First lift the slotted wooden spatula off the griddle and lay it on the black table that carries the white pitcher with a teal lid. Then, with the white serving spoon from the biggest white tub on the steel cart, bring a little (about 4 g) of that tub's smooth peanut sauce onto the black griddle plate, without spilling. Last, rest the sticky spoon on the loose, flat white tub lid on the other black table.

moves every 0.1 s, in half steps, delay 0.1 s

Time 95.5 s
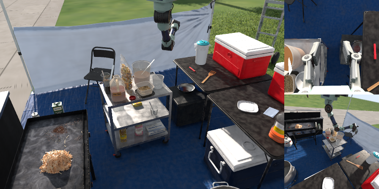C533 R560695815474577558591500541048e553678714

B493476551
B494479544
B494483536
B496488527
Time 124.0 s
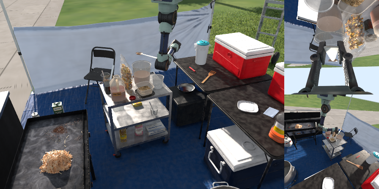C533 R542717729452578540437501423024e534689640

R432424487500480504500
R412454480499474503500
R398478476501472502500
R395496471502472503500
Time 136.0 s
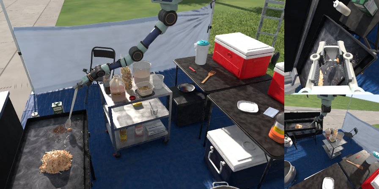C533 R366721612417554488537570562024e484665640

hold
hold
hold
hold
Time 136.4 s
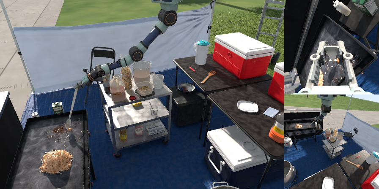C533 R366721612417554488537570562024e484665640

hold
hold
hold
hold
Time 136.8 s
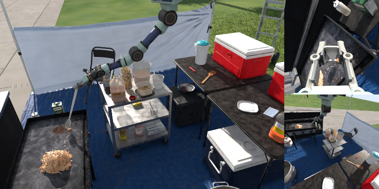C533 R366721612417554488537570562024e484665640

hold
hold
hold
hold
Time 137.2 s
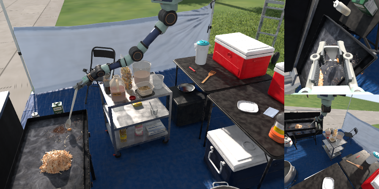C533 R366721612417554488537570562024e484665640

hold
hold
hold
hold
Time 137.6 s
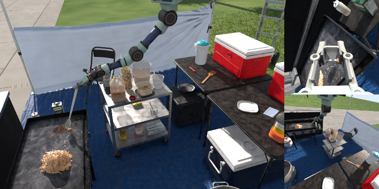C533 R366721612417554488537570562024e484665640

hold
hold
hold
hold
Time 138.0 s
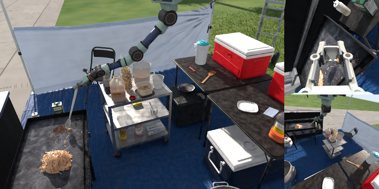C533 R366721612417554488537570562024e484665640

hold
hold
hold
hold
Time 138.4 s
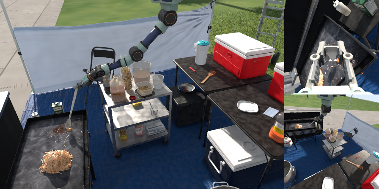C533 R366721612417554488537570562024e484665640

hold
hold
hold
hold
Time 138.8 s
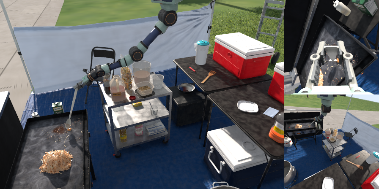C533 R366721612417554488537570562024e484665640

hold
hold
hold
hold
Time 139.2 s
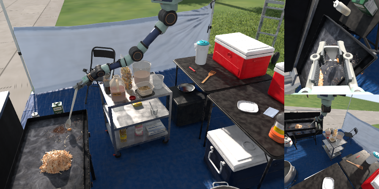C533 R366721612417554488537570562024e484665640

hold
hold
hold
hold
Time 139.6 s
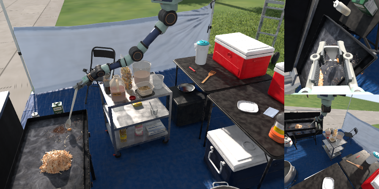C533 R366721612417554488537570562024e484665640

R504502502495504496500
R507506505490510492500
R511508507488516488500
R515510510486522485500
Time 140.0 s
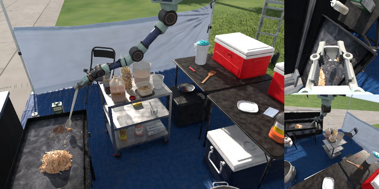C533 R367722612419557489542571556024e484666640

R518510510484524484500
R518512510483526482500
R518514510482526481500
R518512510482526481500
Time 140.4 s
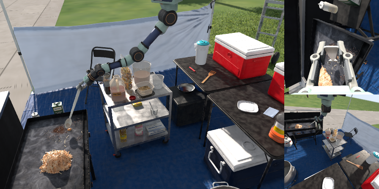C533 R371724615425566496560570538024e485666639

R520512511483526482500
R519512509481526483500
R520512507480524482500
R522512506478522483500
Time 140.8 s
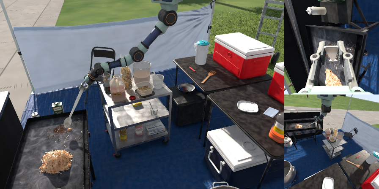C533 R375727617434575499574566515024e485666639

R524514502477522484500
R528518500475522485500
R527516498473520486500
R530516499474520487500
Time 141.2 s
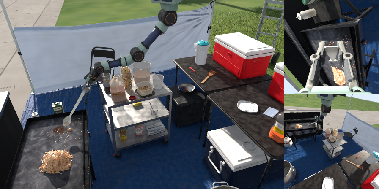C533 R381730617443582495582557491024e486667640

R528516497474520487500
R529518494473520486500
R527516495473520486500
R530514496473518486500
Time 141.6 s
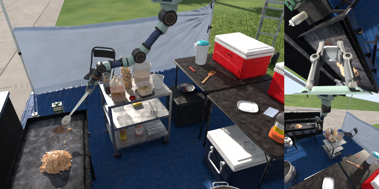C533 R386733616449585488584546471024e489671643

R537508492471518487500
R543498486471516487500
R555482475470514488500
R564464467468510489500
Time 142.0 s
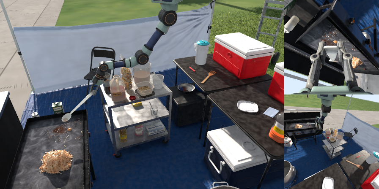C533 R394735614455586477582530451024e494675646

R573454462471506489500
R575448461471502489500
R568450462474500492500
R560454467477500493500
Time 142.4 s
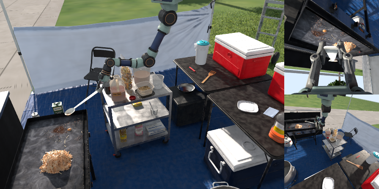C533 R411724606460582459580509441024e507683648

R543466475483500494500
R529476483488500495500
R515488489
R504496495497500499500
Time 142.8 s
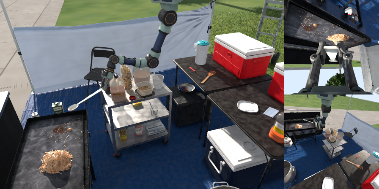C533 R420717601462578450580500440024e514686650

R500500500498500501500
hold
hold
hold
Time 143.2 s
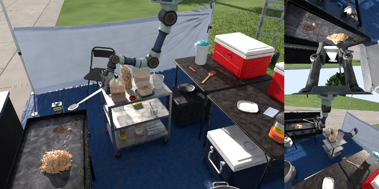C533 R420717601463578449580500440024e515686650

hold
hold
B500500501
B500500504
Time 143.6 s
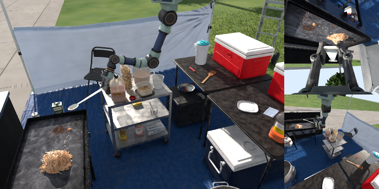C533 R420717601462578450580500440024e515686650

B500500508
B500500512
B500500517
B500500522
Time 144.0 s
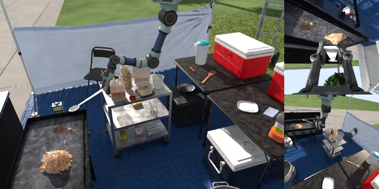C533 R421717598464578449581500442024e515686649

B500500527
B500500531
B500499534
B501499539
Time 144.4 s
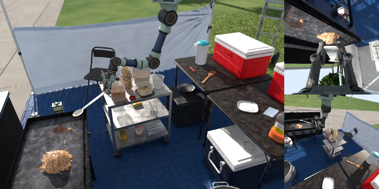C533 R427717587468578446586500449024e516686647

B501500543
B500500546
B500499550
B500499555
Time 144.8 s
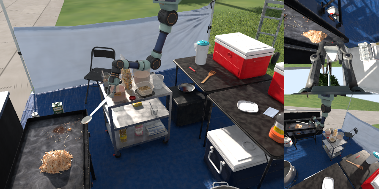C533 R438717572476578442592500461024e517686643

R500500500 B501499558
B501500561
B500499564
B500499568
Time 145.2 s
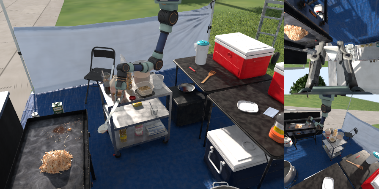C533 R455717555486578439598500478024e521686639

B500499570
B501499573
B500499576
B500499578
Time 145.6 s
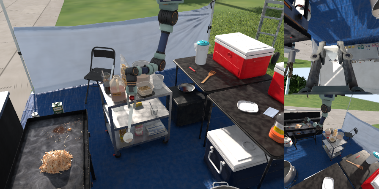C533 R476717540498578437600500497024e526686635

B500499580
B500498580
B500498582
B500498584
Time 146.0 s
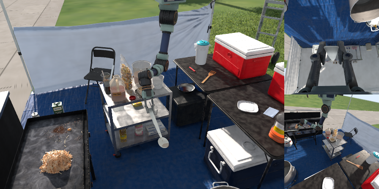C533 R511717526515578439597500524024e532686631

B500499584
B500499587
B500498586
B500498587
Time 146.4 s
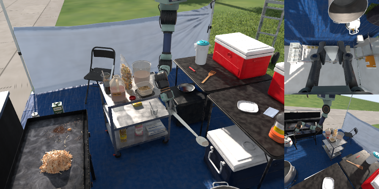C533 R542717522528578444589500545024e540686628

B499498587
B499499588
B500499587
B500498586
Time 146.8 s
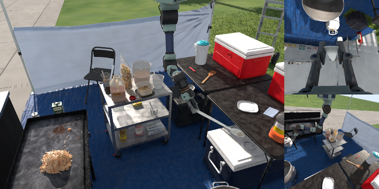C533 R584717527543578455572500569024e549686628

B500498586
B499498585
B500499584
B500499582
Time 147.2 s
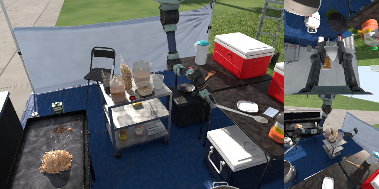C533 R617717541554578467552500586024e557686630

B500499580
B499498580
B499498576
B500499574
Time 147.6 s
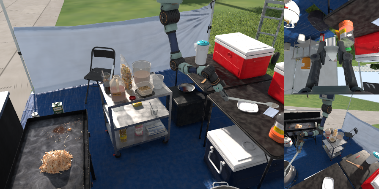C533 R643717562560578481530500595024e564686634

B500499571
B500499569
B499499565
B500499562
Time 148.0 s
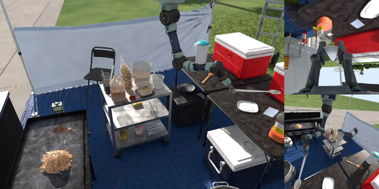C533 R662717585562578494509500600024e570686639

B500499559
B500499554
B499499551
B499499549
